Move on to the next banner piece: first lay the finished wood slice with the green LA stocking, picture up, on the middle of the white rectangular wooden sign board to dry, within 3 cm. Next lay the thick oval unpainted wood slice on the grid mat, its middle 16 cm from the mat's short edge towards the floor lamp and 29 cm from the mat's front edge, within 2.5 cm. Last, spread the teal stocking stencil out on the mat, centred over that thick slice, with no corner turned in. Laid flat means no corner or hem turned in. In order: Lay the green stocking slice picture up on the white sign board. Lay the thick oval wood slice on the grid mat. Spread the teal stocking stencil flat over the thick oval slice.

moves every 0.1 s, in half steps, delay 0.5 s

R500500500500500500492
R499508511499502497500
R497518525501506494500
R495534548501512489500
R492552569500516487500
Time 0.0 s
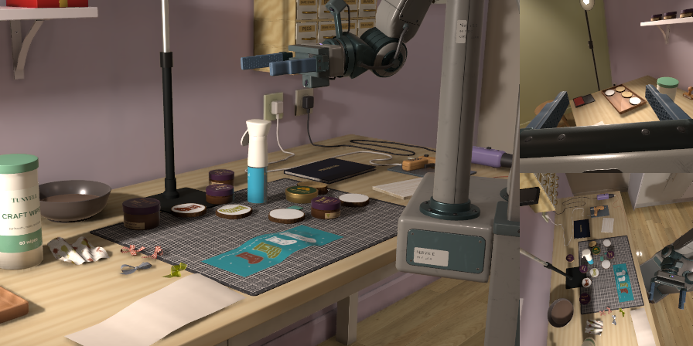C515 R499536553409507460460503592110e594456557

R489562585499520482500
R489566590500522480500
R491566591500522480500
R491566591500522480500
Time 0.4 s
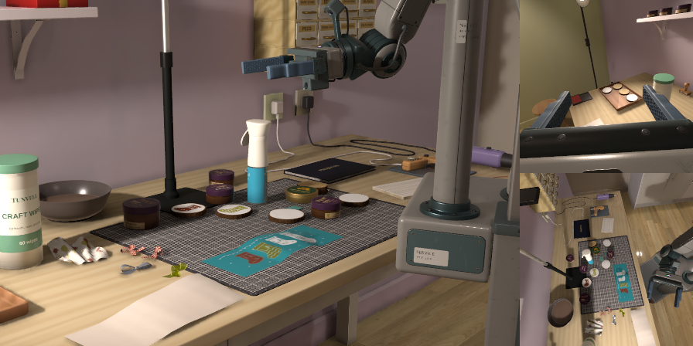C515 R499539556408510463463504593102e593456558

R493568591498522479500
R494568590498522479500e463526527
R493566591500522480500
R491566591500522480500
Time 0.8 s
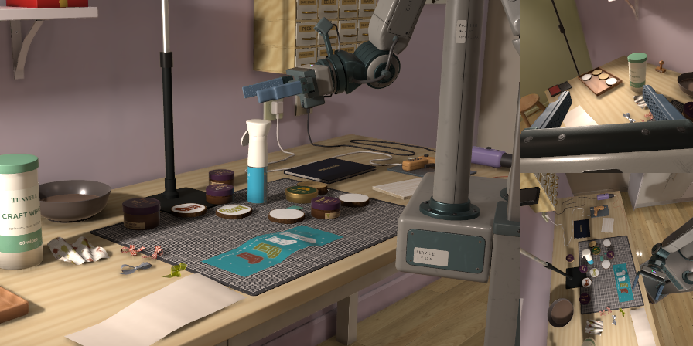C515 R497552574405523477478508597102e587460565

R493566591500522480500
R495566592500522480500
R494566590500522480500
R495566588501522478500
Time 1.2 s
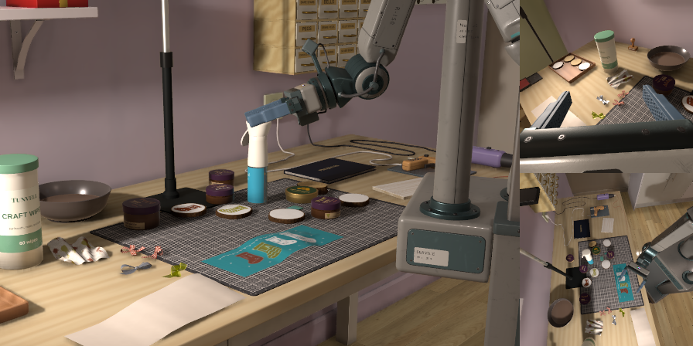C515 R495567594407537492495511599102e579465572

R495566588501522478500e463542523
R496564591500522480500e464546525
R496564591500522480500e467548529
R496564591500522480500e471550530
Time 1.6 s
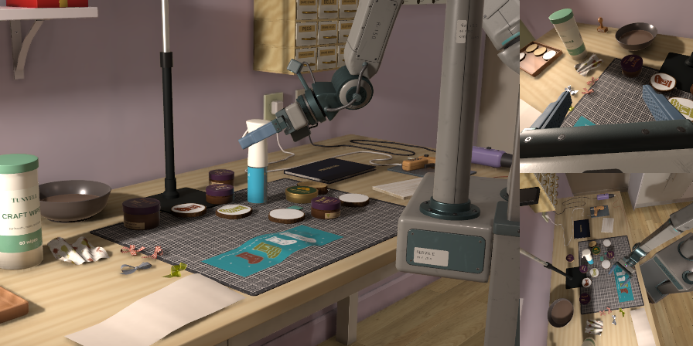C515 R493582614414550506513510599102e572473579

R497562587500522480500e472552531
R497560582499522482500e476554533
R498550567500518485500e482546529
R500536548501512489500e490536522
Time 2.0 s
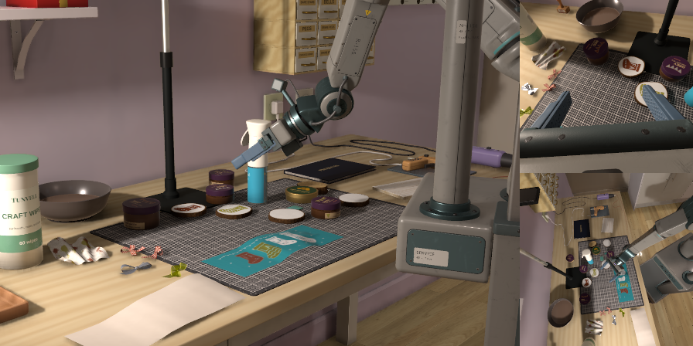C515 R492596634424562519529507595102e564482585

R500518529501506494500e496520514
hold
R499498502
hold
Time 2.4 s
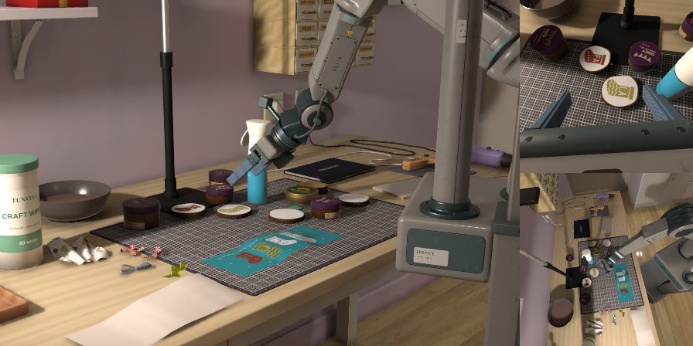C515 R491610652437572530545502589102e558493593

R500500500
R496508500500502500500
R489522504500504500500
R481538507500506500500
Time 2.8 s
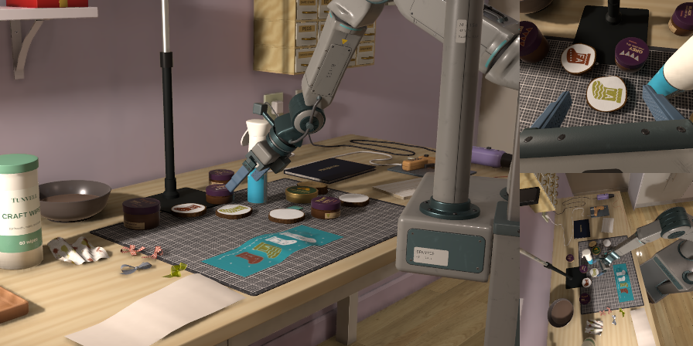C515 R491613657442575532548500588102e557498596

R475550511500508500500
R478550510498506499500
R486542507500504500500
R494532504
R496528498
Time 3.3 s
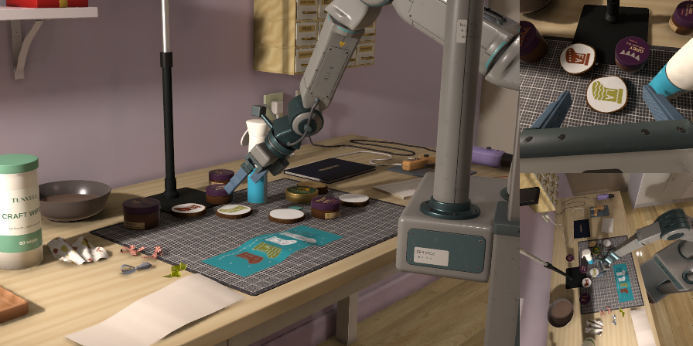C515 R490616657442575533549500587102e555501596

R498518499500500500500
R502508501
hold
R500498500500500500497
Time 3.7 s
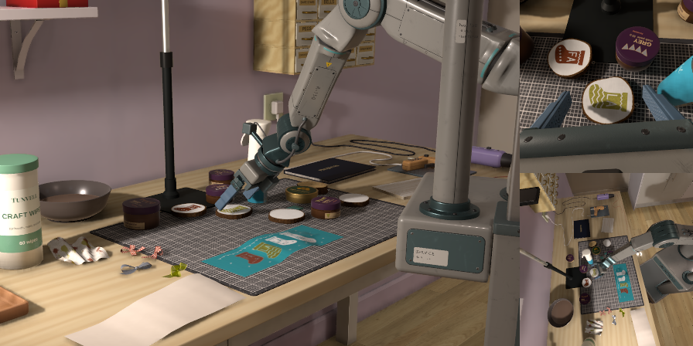C515 R486626660444575535553500585102e550510597

R500500500500500500496
hold
R501500498500500500497
hold
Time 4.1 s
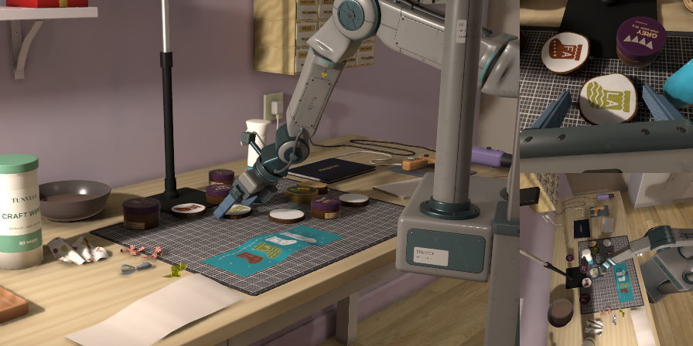C515 R485630659444575535553500585102e548514597

R500498500500500500497
hold
R502498501500500500497
hold
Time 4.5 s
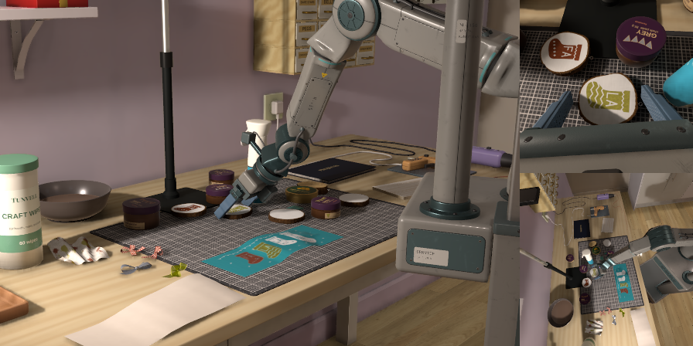C515 R485630660444575535553500585098e548514597

R500500500500500500497
hold
R500500500500500500497
hold
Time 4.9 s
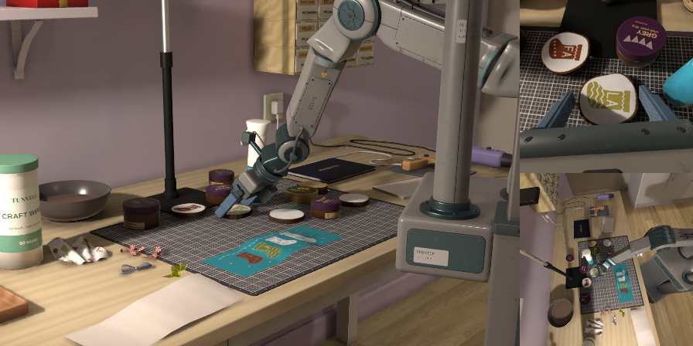C515 R485630659444575535553500585089e548514597

R501500498500500500497
hold
hold
R500500500500500500496
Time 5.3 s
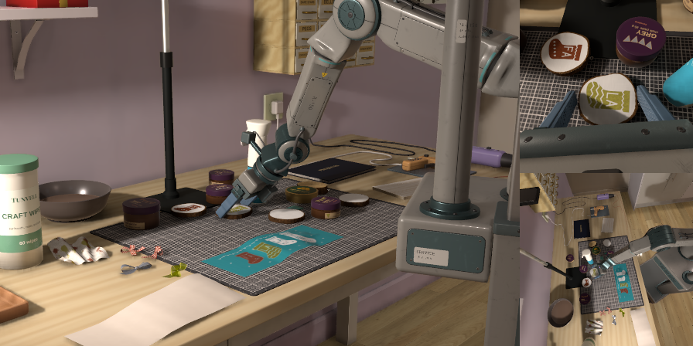C515 R485630660444575535553500585086e548514597

R500500500500500500508
hold
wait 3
R502480501
R502458501
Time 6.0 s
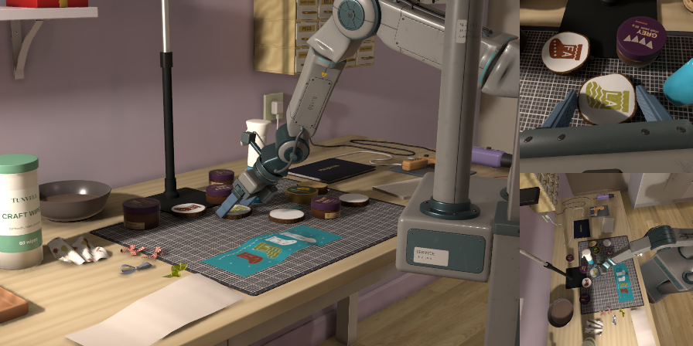C515 R485630659444575535553500585083e548514596

R512436497500502500500
R529430494500506500500
R560444488500514500500
R589464484500520500500
R603476486500524500500
R608482495500526500500
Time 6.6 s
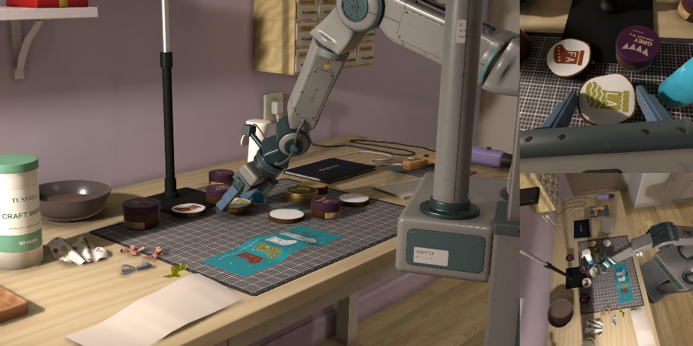C515 R486624659444575535554500584083e550510596

R608490510500526500500
R606494527498528499500
R603498545498528499500
R597504558500526500500e508508521
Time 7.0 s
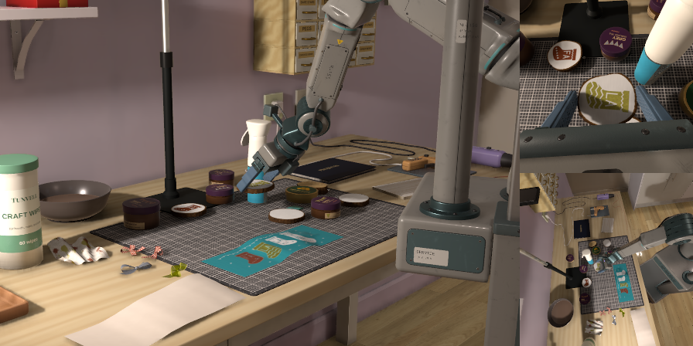C515 R500613657448575542563500578083e553497589

R590506563501524498500e501518522
R588506567501524498500e509518533
R589506570500524500500e520516542
R591508571500524500500e525516547
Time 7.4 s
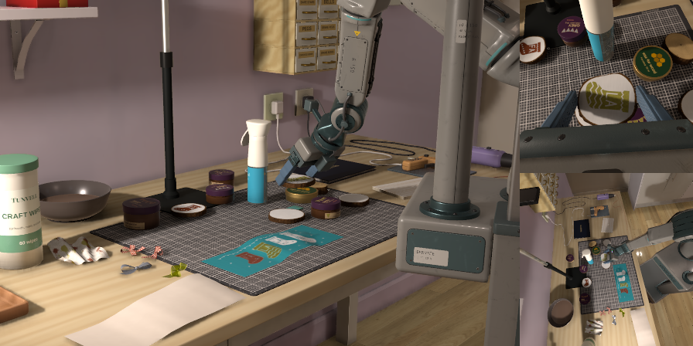C515 R523611660458575551577501563083e555491585

R587506569500524500500e527516546
R585504568502524501500e530516545
R588506567500526500500
R590506568500526500500
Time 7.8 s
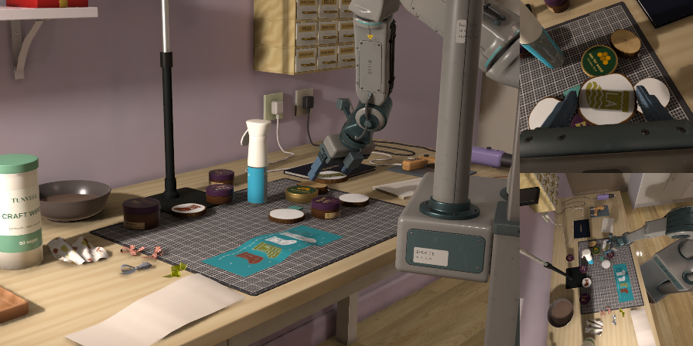C515 R543612674468575558588500548083e557493591

R588506567500524500500
R588506567501524498500
R588504567501524498500
R589506565500524500500
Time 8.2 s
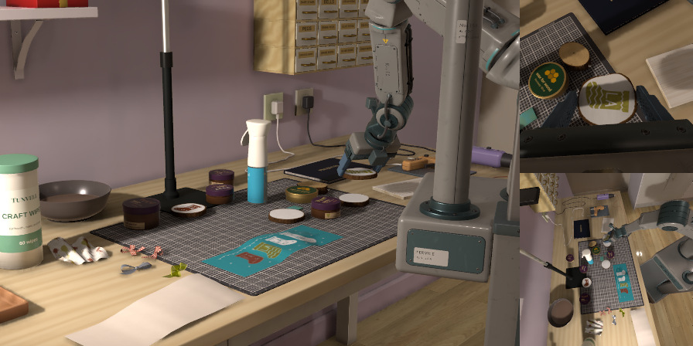C515 R565614691480575563596500529083e565498604

R588514563500524500500e538534542
R579524558502522501500e528544539
R549542538502514501500e510552531
R520556514
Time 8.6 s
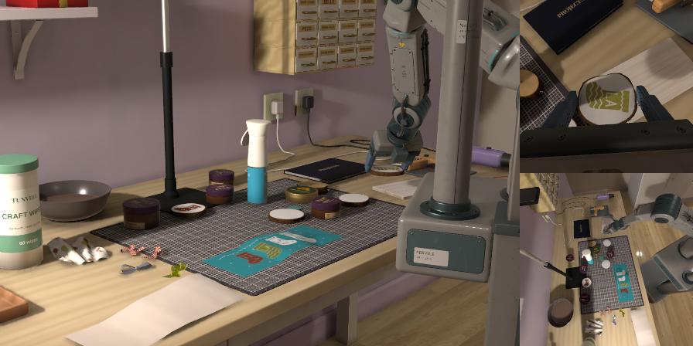C515 R581615704491575565599500513083e572501611

R502550501
R498534499500500500516
R500516500
hold
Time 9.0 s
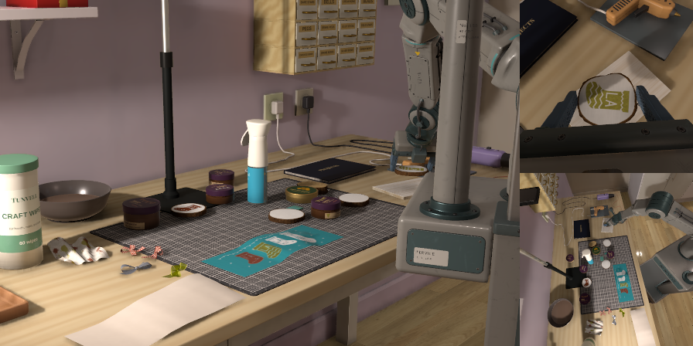C515 R599619717502575566600500497083e581507621

hold
hold
R501504498500500500500
hold
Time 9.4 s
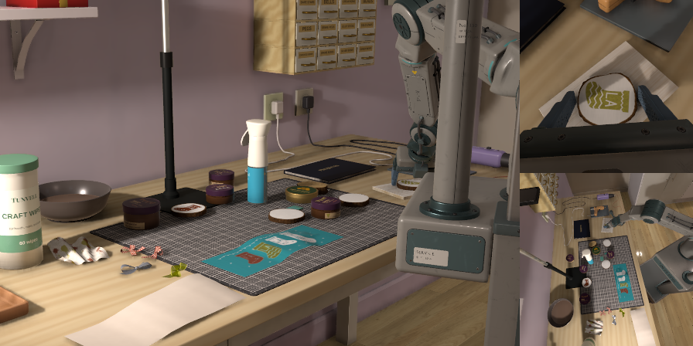C515 R599628718502575566600500496099e579517624

hold
R501484498
R496464498
R474446495
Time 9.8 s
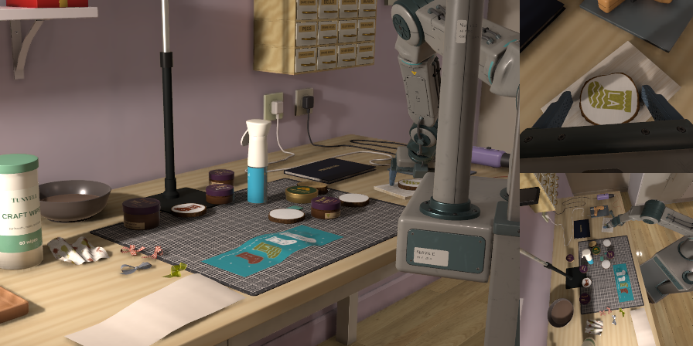C515 R600628718503575566600500496099e579518624

R449444487
R420462483e454474461
R404486478500500500497e432500457
R396498478e431512459
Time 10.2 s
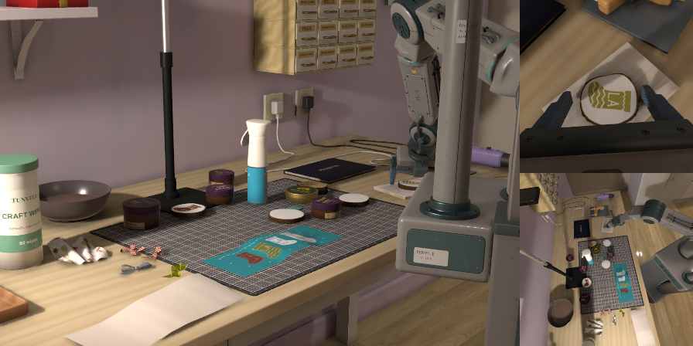C515 R600626718503575567600500496099e579517624

R396498478500500500497e440510459
R398498477e449508463
R397496479
R396496478
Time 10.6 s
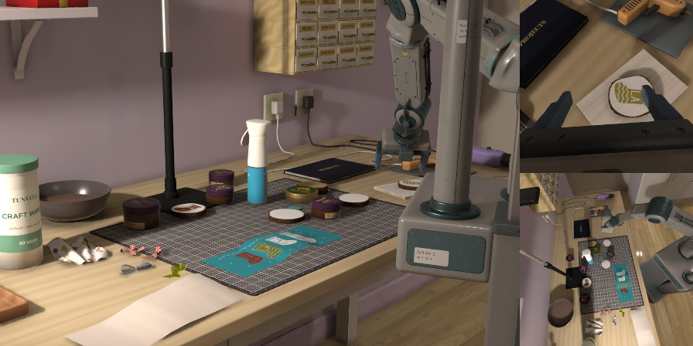C515 R587617715502575566600500496099e575508618

R396496476
R402496479
R410498480e481510484
R432498486e489508491
